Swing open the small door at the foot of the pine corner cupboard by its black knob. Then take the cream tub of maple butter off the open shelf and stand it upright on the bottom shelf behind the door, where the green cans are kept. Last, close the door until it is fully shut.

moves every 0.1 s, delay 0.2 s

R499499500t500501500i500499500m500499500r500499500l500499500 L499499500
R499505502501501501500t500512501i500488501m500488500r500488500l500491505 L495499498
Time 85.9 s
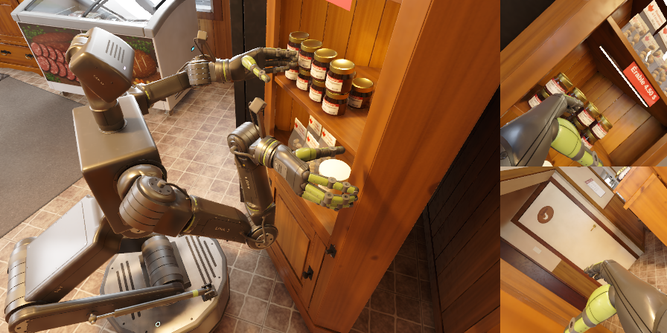C544 R546602354600500496496499400096t515488623i521606624m504606625r487607622l472604602e506678374 L520588437579497438440517422096t515512623i521394624m504394625r487393622l472396602e452631510

R499514504501502502500t500512501i500486501l500492504 L489499495
R500526507502503503500t500514501i500487500m500488500r500489500 L482499492
R500537510504504504500t500513500i500488500m500488500r500488500l501489503e475526499 L478499489
R500545512505504505500t500506500i500495500m500489500r500489500l500494502e470529498 L479499489
R500548512506503505500t500505500i500495500m500495500r500496500l500495501e466529498 L483499491
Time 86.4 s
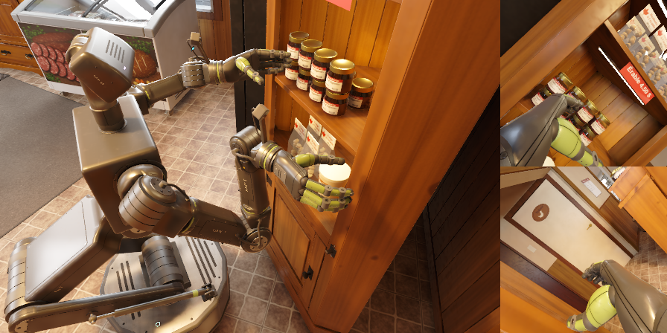C544 R547610357600504493493501400073t515503625i521589625m504592625r488593622l473593608e502683375 L515588434579497438440517422096t515512623i521394624m504394625r487393622l472396602e453630509

R499549511506502505500t500504500r500497500l499500499e465527498 L489499495
R498550511507502505500t501514499i500493499m500498499l499501499e463525497
R497551510507501504500t500505500i500497500m500497500l499503498e462522495
R497550509507500504500t500497500i500502500m500499500l499503498e462520493
R496550508508499504500l499503498e462517492 L499499500
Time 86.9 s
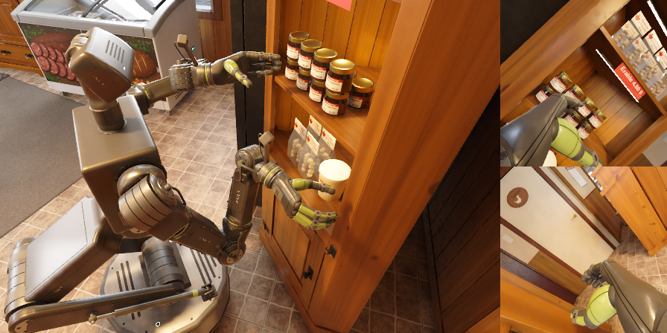C544 R547638363598514489487512402050t516516624i521580625m504584625r488584622l473582611e483698373 L509588431579497438440517422096t515512623i521394624m504394625r487393622l472396602e455628507

R495550508509498504500i500502500l499503498e460514490
R495550506509496504500l499504498e459512487
R494550505509495503500l499504498e459511484
R494551504510493503500l499504498e465508472
R494551503511492504500l499503498e469505464
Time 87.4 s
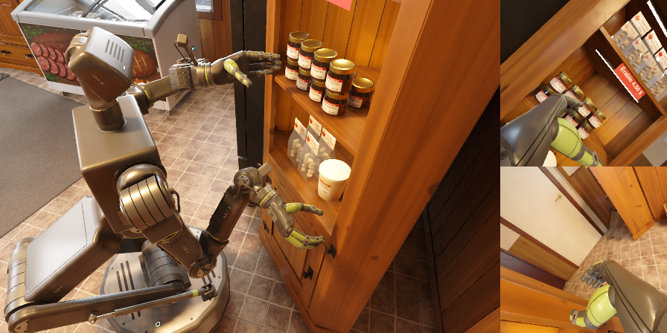C544 R545667367598522496490526404057t515511624i521583625m504583625r488583622l473582611e461707368 L509588431579497438440517422096t515512623i521394624m504394625r487393622l472396602e455628507

R494551502512491504500l499503498e473501457
R494551502512490504500l499503498e473497456
R495551501513489505500l499504498e471494462
R495551500513489505500l499504498e471492467
R496550500513489505500l499504498e475491469
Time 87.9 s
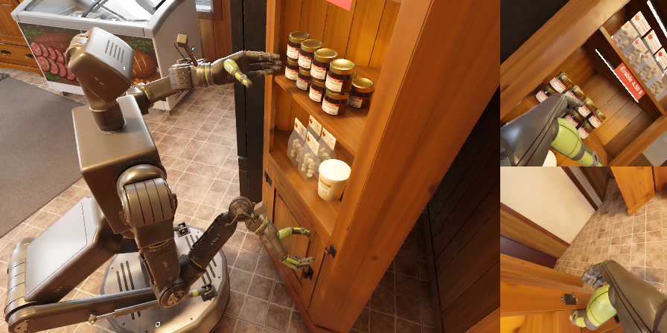C544 R542695369595526517504546411057t515511624i521583625m504583625r488583622l473582611e444709348 L509588431579497438439517422096t515512623i521394624m504394625r487393622l472396602e455628507

R497549499513488506500l499503498e481490470
R498548499513488506500l499503498e484490477
R499548500513489506500l499503498e485493488
R501547500513489506500l499504498e490495492
R501547500513489507500l499504498e496497494
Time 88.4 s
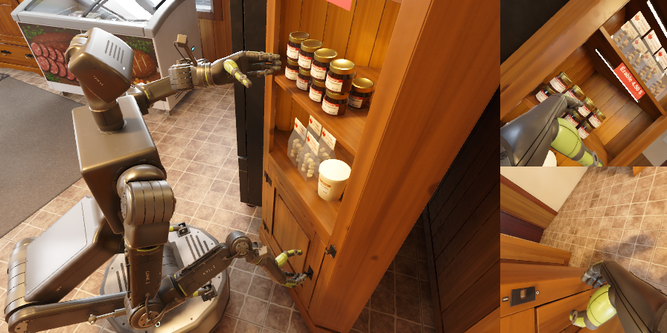C544 R540723370586527544515568428057t515511624i521583625m504583625r488583622l473582611e431704332 L509588431579497438439517422096t515512623i521394624m504394625r487393622l472396602e455628507

R502547500513489507500l499504498e503499495
R503547501513490507500l499504498e513497487
R504545502513490507500l499504498e526493475
R504543502513490507500l499503498e536490469
R503537501511493506500l499503498e537489472
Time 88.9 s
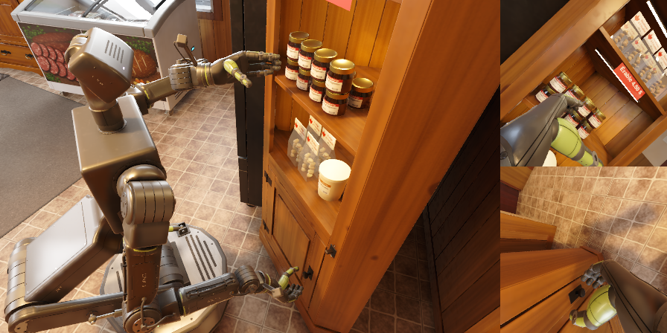C544 R541749371572523566518585451057t515511624i521583625m504583625r488583622l473582611e431702328 L509588431579497438440517422096t515512623i521394624m504394625r487393622l472396602e455628507

R503527500507495505500l499503498
R501515500503497503500l499504498
R500505500501498501500l499504498
Rl499504498
Rl499503498
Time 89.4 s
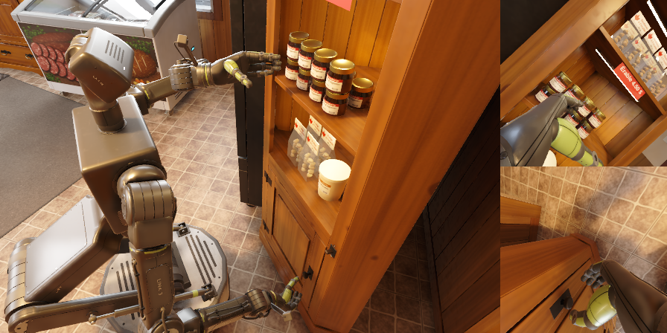C544 R542764372563517576515593466057t515511624i521583625m504583625r488583622l473582611e447697316 L509588430579497438439517422096t515512623i521394624m504394625r487393622l472396602e455628507

Rl499503498
Rl499503498
Rl499504498
R500498502l499504498 L499499502
Rl499504498
R500498501l499504498
Rl499503498
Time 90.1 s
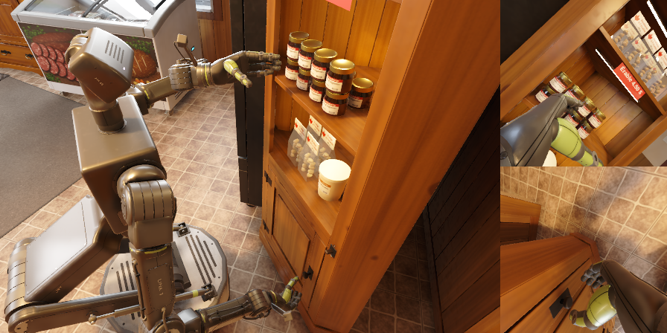C544 R542764372563517576515593467057t515511624i521583625m504583625r488583622l473582611e447697315 L509588431579497438440517422096t515512623i521394624m504394625r487393622l472396602e454628507

Rl499503498
R501500502t500507500i500492500m500493500r500493500l499502498
R506500508t500512500i500488500m500488500r500488500l499497498
R510500516t500512500i500488500m500488500r500488500l500496498
R513501521t500511500i500488500m500488500r500488500l500492499
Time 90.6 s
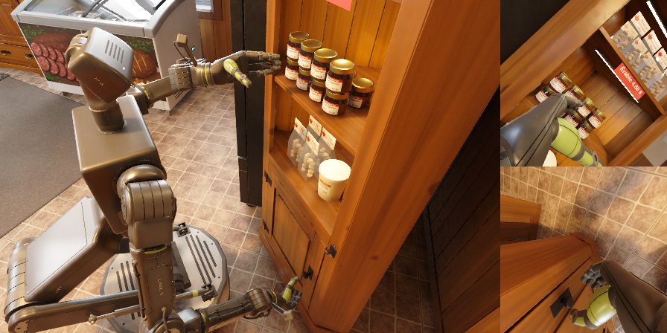C544 R542764373563517576515593466049t515514624i521578625m504579625r488579622l473582611e448697316 L509588431579497438439517422096t515512623i521394624m504394625r487393622l472396602e454628507

R515501523t500510500i500489500m500488500r500489500l500489500
R514501521t500509500i500495500m500495500r500494500l500488500 L500499501
R510501516t500504500i500496500m500495500r500496500l500490500
R505500509t500500499i500498500m500499500r500494500l500492500
R502498504t501515495i499489497m500496498l500493500
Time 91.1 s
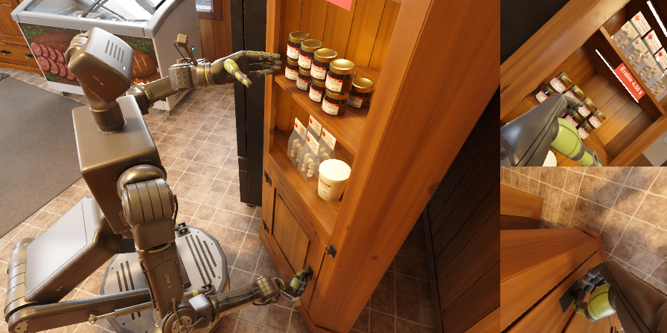C544 R550765383563517576515593467020t515529625i521565626m504563625r488563622l472567609e452702326 L509588431579497438440517422096t515512623i521394624m504394625r487393622l472396602e454628507

Rt503527489i499484494m500493497
Rt503529488i499482493m500493497
R499500499t503526490m500493498r500499500l500499500
Rt503522492l500499500
Rt503520492m501495498
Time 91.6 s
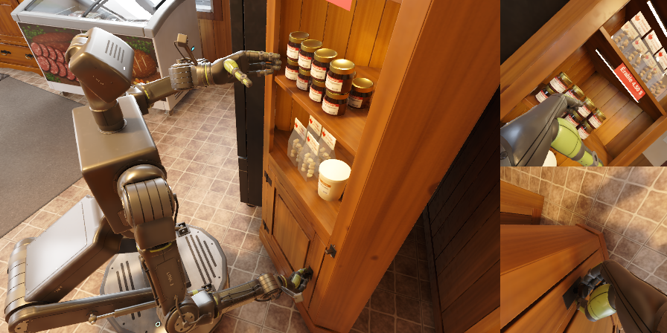C544 R551764386562517576516593467009t515535622i521561625m504559624r488557622l472559609e454703328 L509588431579497438440517422096t515512623i521394624m504394625r487393622l472396602e454628507

Rt502516494i499488496m501497499
Rt502512496i499490497m501499499
Rt502509498i499492498
Rt501506498i500493498m500500499
Rt501505498i500494498
Rt500504499i500496499m500500501
Ri499495498
R496499497t501510497i499492498m500498500
R488499495500503501500t501510497i500493498
R479500492500505502500i500492498m500496499r500498500l500498500
R467500489501506502500t500506499i499491498m500497499
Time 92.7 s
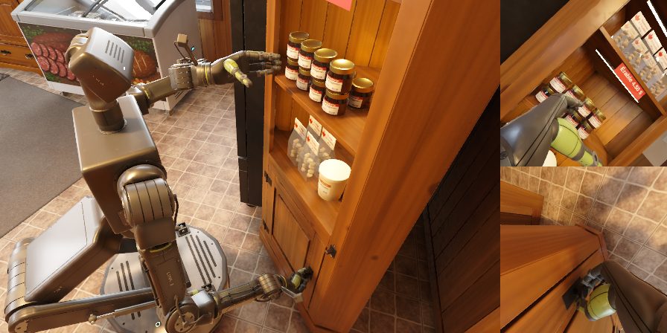C544 R551765386562517576515593467011t515533624i521561625m504559625r488556622l472558609e453703328 L509588431579497438439517422096t515512623i521394624m504394625r487393622l472396602e454628507

R461499489502508502500t501505499i499494498m500499500
R456499490502509502500t501503500i500496499m500501500
R451499492503508503500t501501500i500497499
R448499495504508503500
R447499498505508503500t501501500i500498499
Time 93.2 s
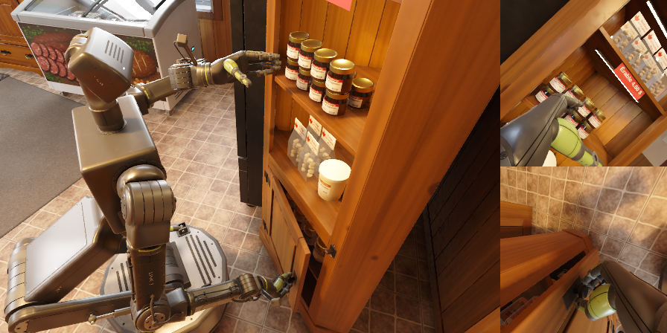C544 R533765381571518568508594468010t515533624i521560625m504557625r488555622l472556609e432704331 L509588431579497438439517422096t515512623i521394624m504394625r487393622l472396602e454628507

R447499501505507502500t501501500
R448499505505506502500t501500500i500498500
R448499508506506502500
R449499511506506501500i500498500
R454499513506505501500
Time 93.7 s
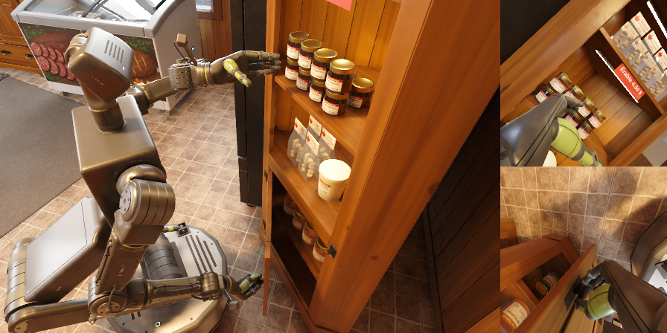C544 R505765380578517560498597475013t515532624i521561626m504559625r488555622l472556609e405696338 L509588431579497438440517422096t515512623i521394624m504394625r487393622l472396602e454628507

R459499514505504500500
R469499512504502500500m500499500
R479499509503501500500m500499500
R490500504
R497500501i499498499
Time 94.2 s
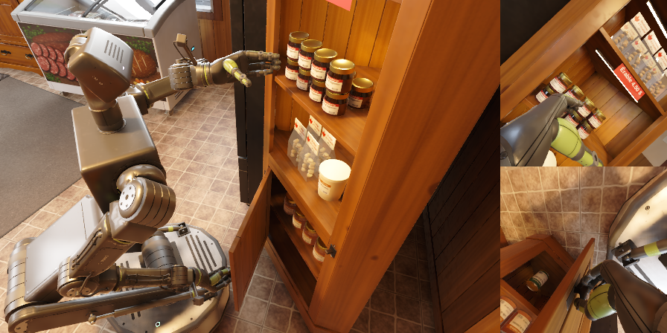C544 R482765386583512554495599485014t515532624i522561626m504560626r488555622l472556609e389685344 L508588431579497438440517422096t515512623i521394624m504394625r487393622l472396602e454628507

hold
hold
Rt500499500i500499500m500500499r500501500l500501500
R500499500t499487502i501512502m500512502r499514503l498513502
Rt499469502i501530502m500532502r499534504l497533500
Rt500462499i500538499m501536501r500544499l500541494
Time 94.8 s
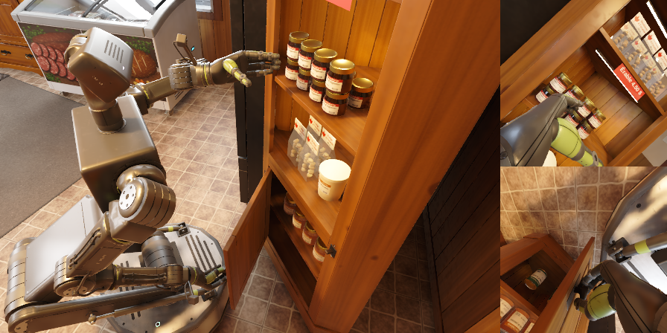C544 R479765387583511554495599487015t515531624i521561626m503561626r487556622l472557609e388684344 L508588431579497438440517422096t515512623i521394624m504394625r487393622l472396602e454628507

R500500500t501470496i500531496m501531497r501535496l502527494
Rm500517497r501519496l502513495
Rm500508498r500508498l501507496
Rl501505497
Rr500501500
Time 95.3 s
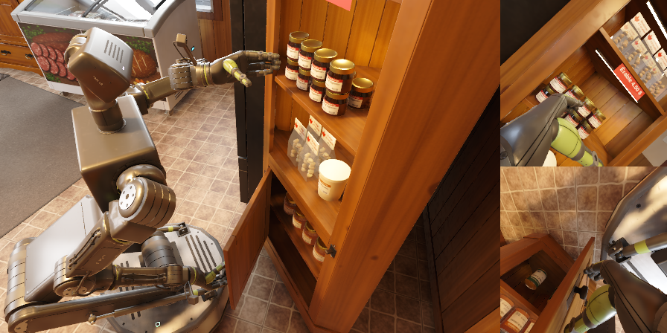C544 R479765387583511554495599487096t515489623i522605624m504605626r487605622l471600605e388684344 L508588431579497438440517422096t515512623i521394624m504394625r487393622l472396602e454628507

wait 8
R500499500
R499499499
Re501500496
hold
R500500500
R498499498
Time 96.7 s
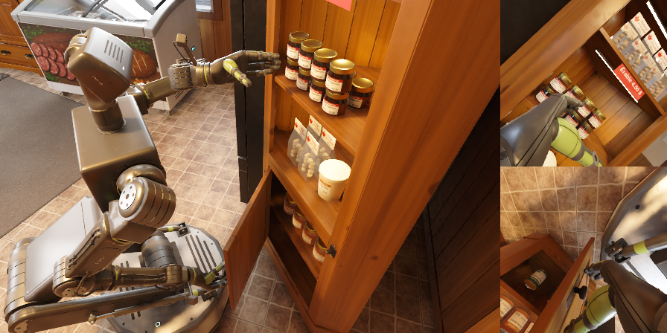C544 R478765387583511554495599487096t515488623i522606624m504606625r487607622l472603603e388684343 L508588431579497438440517422096t515512623i521394624m504394625r487393622l472396602e454628507

R491498493
R486495486501500498500
R487488475502498493500
R492482466504495488500e513484443
R498479463504494485500e526486435
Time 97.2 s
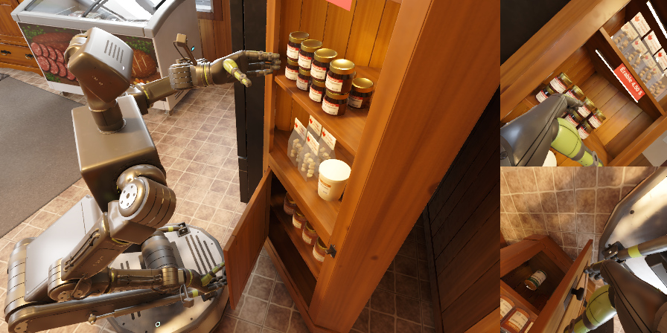C544 R475764384583510554496599487096t515488623i522606624m504606625r487607622l472603603e387681339 L508588431579497438440517422096t515512623i521394624m504394625r487393622l472396602e454628507

R504479465504494483500e533489442
R508480468503494482500e533492456
R511481474502494482500e528496471
R515481479502495482500
R518482483501494482500
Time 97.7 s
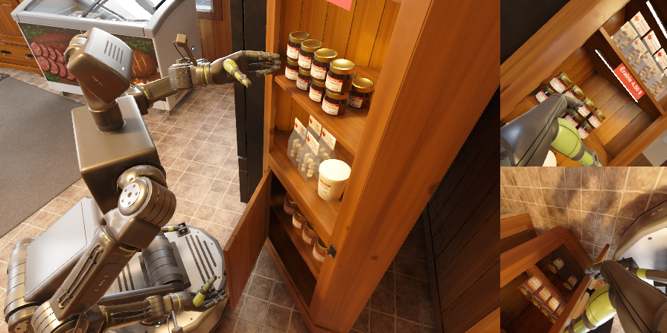C544 R474752366576484563525597495096t515488623i522606624m504606625r487607622l472603603e400674310 L509588431579497438440517422096t515512623i521394624m504394625r487393622l472396602e454628507

R520483488500494482500
R523483494499494482500
R526483500497494482500
R529482505496495482500
R530481510495495483500
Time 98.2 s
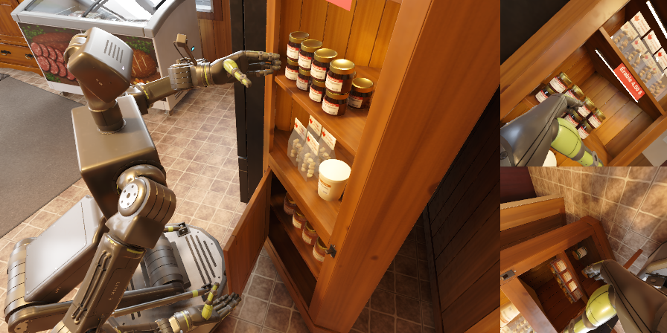C544 R483742358559460570556583500096t515488623i522606624m504606625r487607622l472603603e412676302 L509588431579497438440517422096t515512623i521394624m504394625r487393622l472396602e454628507

R531480515493494483500
R532479520492494484500
R532476524491495485500
R530474526489495486500
R527472528488495486500e512505500
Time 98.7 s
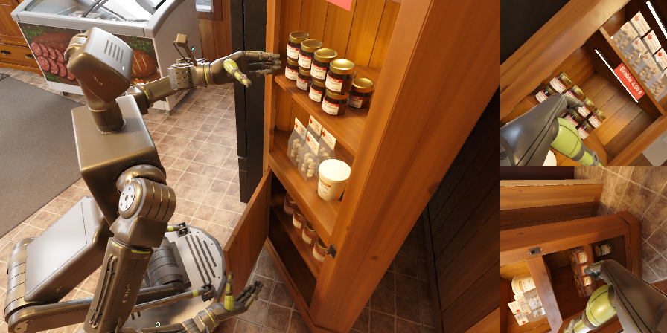C544 R499731364536453580580560500096t515488623i522606624m504606625r487607622l472603603e422682302 L509588431579497438440517422096t515512623i521394624m504394625r487393622l472396602e454628507

R526469529487495487500
R524467529487496488500
R522465529486496488500
R520463528485496488500
R518461526485496489500
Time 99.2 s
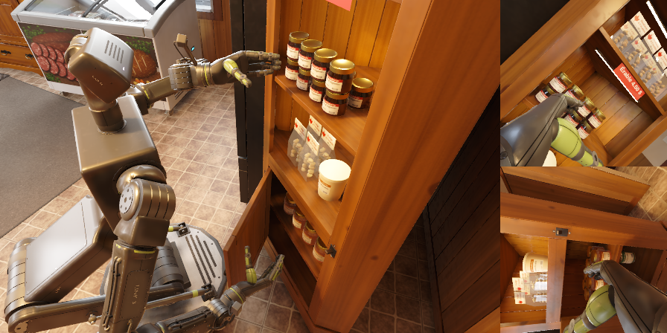C544 R513716379517465592593538497096t515488623i522606624m504606625r487607622l472603603e430684301 L509588431579497438440517422096t515512623i521394624m504394625r487393622l472396602e454628507

R516460525485496490500
R515460523484496491500
R514460522484497491500
R514460520484497490500
R514461518484498491500
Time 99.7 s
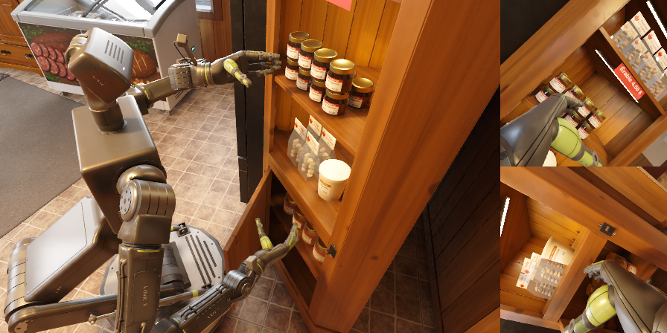C544 R522696394505491599599517497096t515488623i522606624m504606625r487607622l472603603e442681297 L509588431579497438440517422096t515512623i521394624m504394625r487393622l472396602e454628507

R514462517483498491500
R514463515483498491500e551466491
R515465513483498492500
R515467512483499492500
R516471511484500493500
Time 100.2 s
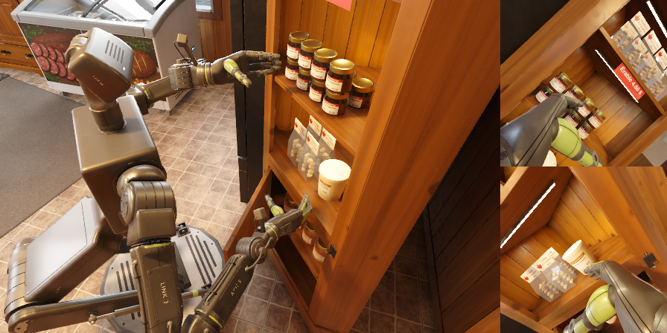C544 R530676403501522598600499499096t515488623i522606624m504606625r487607622l472603603e465669292 L509588431579497438440517422096t515512623i521394624m504394625r487393622l472396602e454628507

R517475509485500493500e533472508
R519477507485500493500e526488513
R521478507484500493500e524502517
R523479508483500493500
R525482508482501493500
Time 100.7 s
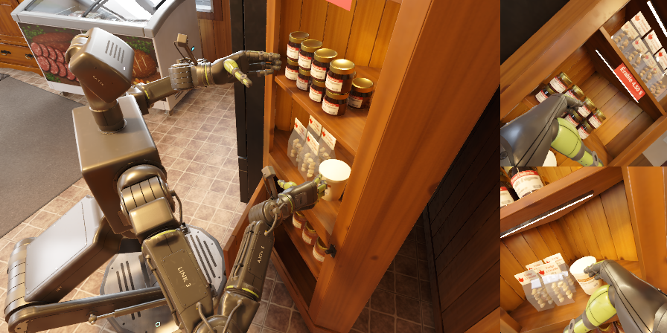C544 R539662408506550587599485502096t515488623i522606624m504606625r487607622l472603603e487651294 L509588431579497438440517422096t515512623i521394624m504394625r487393622l472396602e454628507

R529486508482501493500
R532490507482501493500
R533493506483502493500
R533497506484503494500
R528499505487503495500
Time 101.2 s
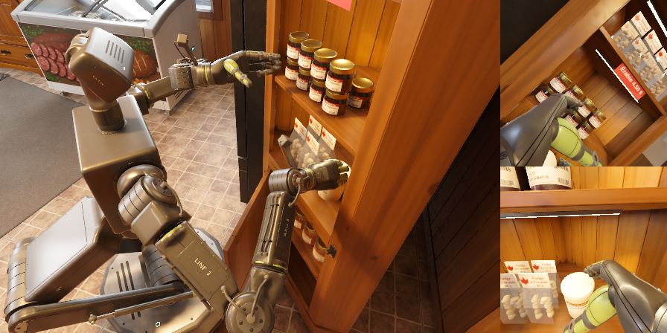C544 R555655410514574565597475507096t515488623i522606624m504606625r487607622l472603603e502655309 L509588431579497438440517422096t515512623i521394624m504394625r487393622l472396602e454628507

R521500504490502496500
R512500502494501498500
hold
hold
R499499500
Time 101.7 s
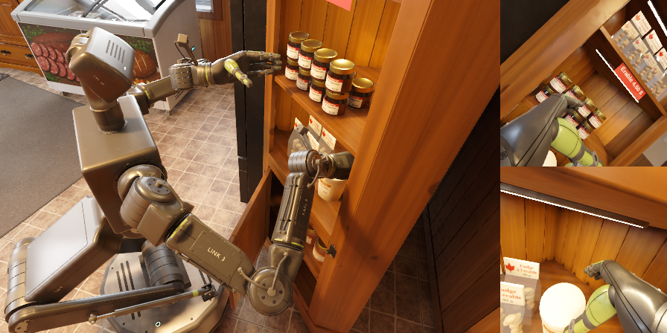C544 R569656412522586547595470510096t515488623i522606624m504606625r487607622l472603603e510655321 L509588431579497438440517422096t515512623i521394624m504394625r487393622l472396602e454628507

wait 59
Rt500499500i500502500
Rt500493497i500508496m500505497r500502499
Rt499486492i499517490m500513492r500509495l499506496
Rt500481487i500521485m500518488r500513492l498513490
Rt502483487i500517487m500517487r500520486l498516487
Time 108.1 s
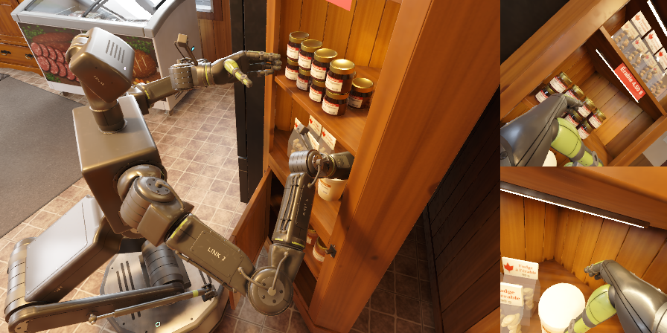C544 R569656412522585547595470510096t515483621i521609623m504609624r487608621l472603603e510655321 L509588431579497438439517422096t515512623i521394624m504394625r487393622l472396602e454628507

Rt500490491i500510490m500511491r500514489l498516485
Ri500504495m500506495r500510492
Rt498499498r500504496
Rt500500499l499504495
R499501502t500507507i500488510m500488510r500487510l502495505
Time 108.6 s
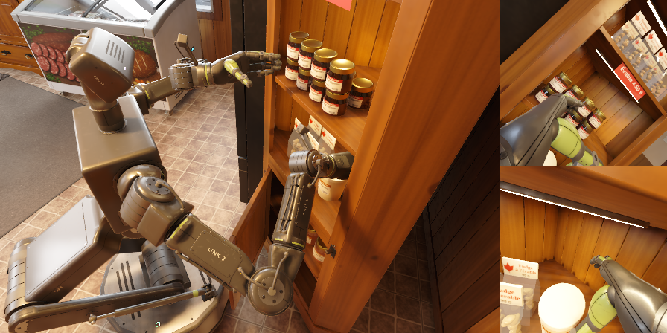C544 R569656412522585547595470510096t515464607i521630607m504629609r487630606l470622587e510655321 L509588431579497438439517422096t515512623i521394624m504394625r487393622l472396602e454628507

R498507506t500512510i500488510m500488510r500488510l502490510
R497513510i500487509m500488509r500488509l501495506
R497515512500500499500t500508505l500496503
R497515512t500503503i500498501m500499500
R497515512t500506502i500493502m500497500
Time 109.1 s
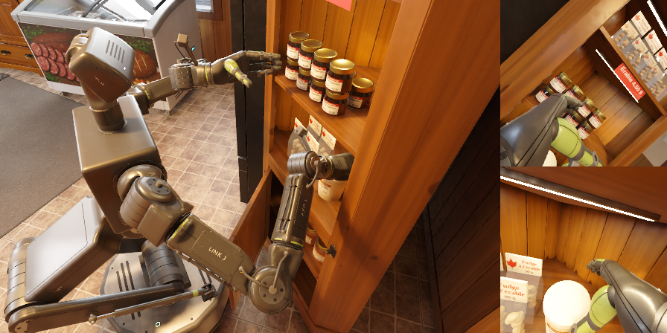C544 R568660415522585547595470510096t515475616i521616618m504617619r487618615l472615594e510657323 L509588431579497438439517422096t515512623i521394624m504394625r487393622l472396602e454628507

R498514512t500497498i500500501m500499501
R498513510t500498499
R498509507t500503502i500503499m500501500
R498503503t500517506i500492502m500495501
Rt500501500i500499500m500501500
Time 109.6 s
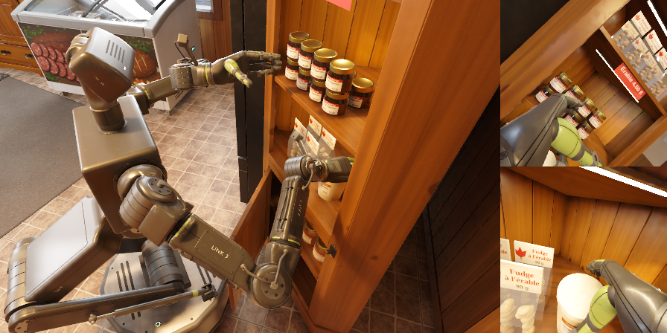C544 R568669420522585547595470510096t515477617i521615619m504615620r487616616l472613596e510662327 L509588431579497438439517422096t515512623i521394624m504394625r487393622l472396602e454628507

Rt501496498i500502499m500501500
Rt501491497
Rt500497499
Ri500501500
R498498501
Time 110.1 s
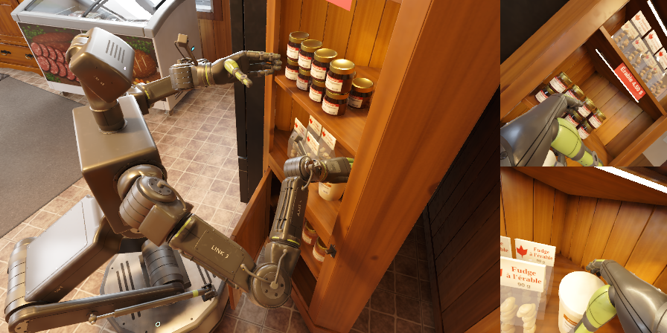C544 R568669421522585547595470510096t515478618i521614619m504615620r487616616l472613596e510663327 L509588431579497438439517422096t515512623i521394624m504394625r487393622l472396602e454628507

hold
R498498500
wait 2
Rt500506503i500494503m500494503r500494504l500493506
Rt500513506i500488506m500488505r500488505l500489508
Rm500488504r500488504l500490507
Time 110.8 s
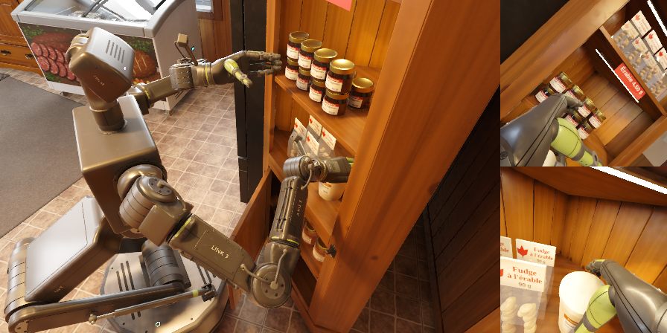C544 R567669421522585547595470510096t515479618i521615619m504615620r487616616l472612596e510663327 L509588431579497438439517422096t515512623i521394624m504394625r487393622l472396602e454628507

Rt500510503i500490503m500490502r500489502l501489506
Rt500495498i500502499m500487501r500486501l500491504
Rt500502501i499500500m500499501r500498500l500499500
Rt501514503i499496501m500501500l500504498
Rt501528505i500489503m500499500
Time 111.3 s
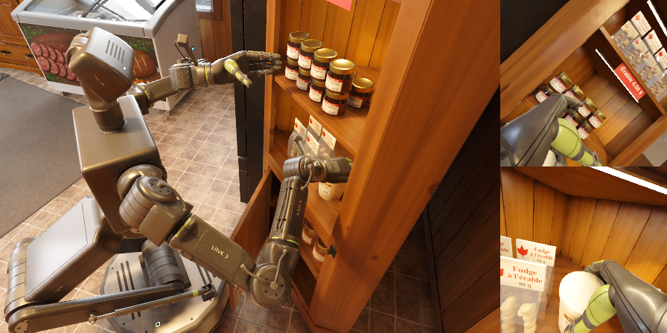C544 R567669421523585547595469510096t515487622i521605624m504597625r487595622l472595607e510663327 L509588431579497438439517422096t515512623i521394624m504394625r487393622l472396602e454628507

Ri500488503m500495500
Rt500522503i500483505m500488500r500497500l500497502
Ri499481505r500496500
hold
hold
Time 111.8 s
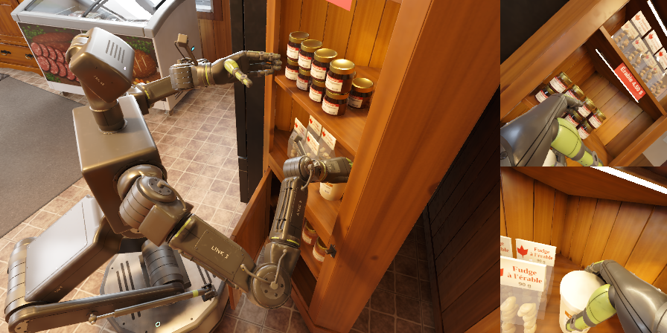C544 R567669421523585547595469510091t515497625i521606624m504599626r487598621l472599605e510663327 L509588431579497438439517422096t515512623i521394624m504394625r487393622l472396602e454628507

R498490500e503493499
R495481498500498500500
R486472491500493500500
R476469483500488500500
R469471478500484500500
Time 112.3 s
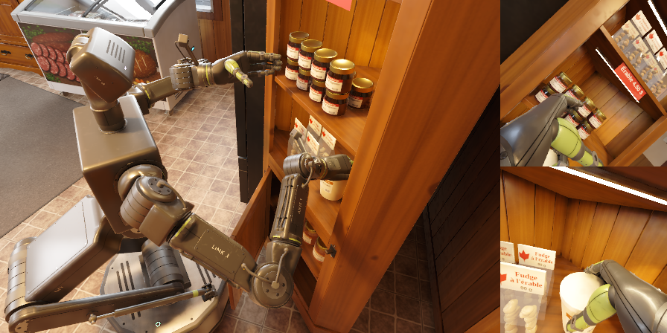C544 R566665420521585548595470512089t513496625i521604625m503598626r487596621l472596607e511661326 L509588431579497438439517422096t515512623i521394624m504394625r487393622l472396602e454628507

R465479477500482500500
R464490477501481500500t503520503i499484504
R464500477501481500500
R465513479500482500500
R466524481500483500500
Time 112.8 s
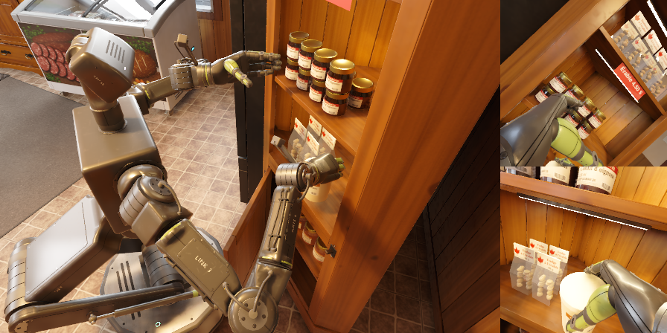C544 R548656408505585552586470541090t514496625i521604625m503598626r487596621l472596607e502650307 L509588431579497438439517422096t515512623i521394624m504394625r487393622l472396602e454628507

R470534485500485500500
R475540488500488500500t500520502i498485503m503490499
R479543491500491501500
R483544493500493500500
R486546494500494500500
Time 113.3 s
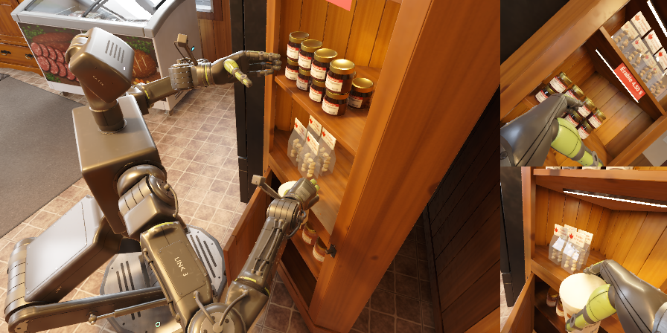C544 R532674400491585551572470563088t515497626i521603625m502598626r487596621l472596607e488635291 L509588431579497438439517422096t515512623i521394624m504394625r487393622l472396602e454628508

R487547496500495500500
R489548498500496500500
R491547499
R493547500
R494548500
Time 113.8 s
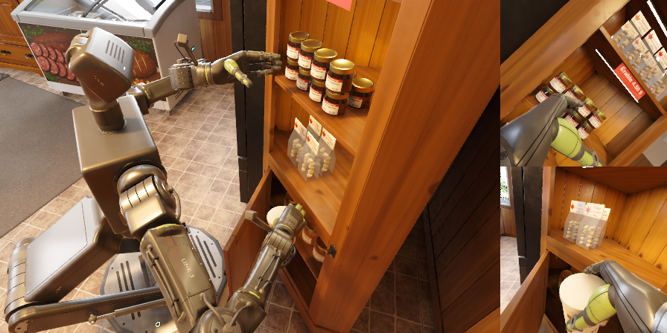C544 R525701397486585551566470569088t514497625i521602625m503598626r487596621l472596607e487640292 L509588431579497438439517422096t515512623i521394624m504394625r487393622l472396602e454628508

R496546501500501499500
R497544501499502500500
R499533501499502500500
R500523500500502499500e494520506
R501510500500502499500i497486503m503490500e494513502
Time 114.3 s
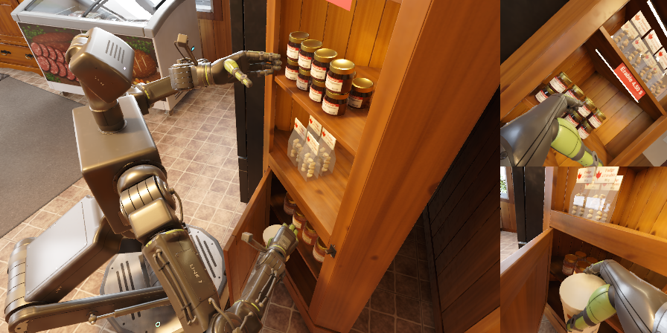C544 R523727398487585550567470568088t514497625i521602625m503598626r487596621l472596607e487656296 L509588431579497438439517422096t515512623i521394624m504394625r487393622l472396602e454628508

hold
hold
hold
hold
hold
hold
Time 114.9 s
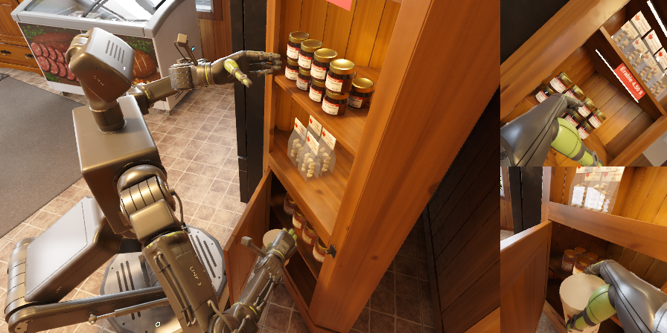C544 R523732398488585551568470567088t514497625i521603625m503598626r487596621l472596607e485662298 L509588431579497438440517422096t515512623i521394624m504394625r487393622l472396602e454628508

R501498499
hold
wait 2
R500499500e497505500 L499501501
R500504500e497508499 L499505501e500506500
R499511500e499512499 L499512501e500513500
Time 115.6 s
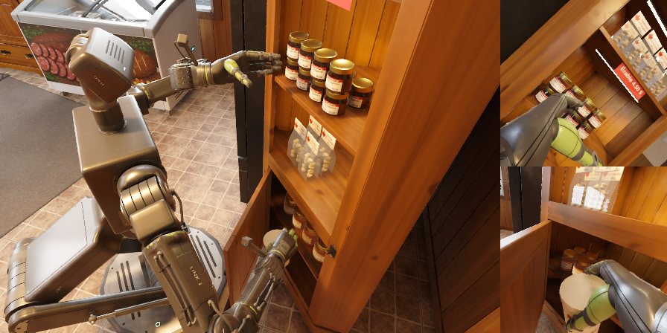C544 R523732398488585551568470567088t514497625i521603625m503598626r487596621l472596607e485662298 L509588431579497438439517422096t515512623i521394624m504394625r487393622l472396602e454628508

R500516500e500518500 L499518501e500519500
R500522500e498523500 L499524500e500524500
R500523499e497525500 L498525500e500524500
R500522499e498523500 L498523501e500524500
R500517500e500519499 L499518501e500520499
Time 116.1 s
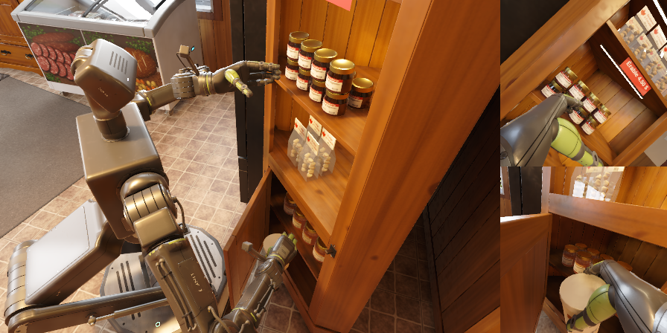C544 R523740398488585551568470567088t514497625i521603625m503598626r487596621l472596607e484671298 L509596431579497438439517422096t515512623i521394624m504394625r487393622l472396602e454636508

R500516500e501517499 L499517501e501519499
R500517500e501518499 L499518500e500519499
R500519500e500520499 L499521500e500521500
R500519500t500518502i496485503m504489500e500520499 L499521501e500522500
R500519500e500519499 L499520501e500522500
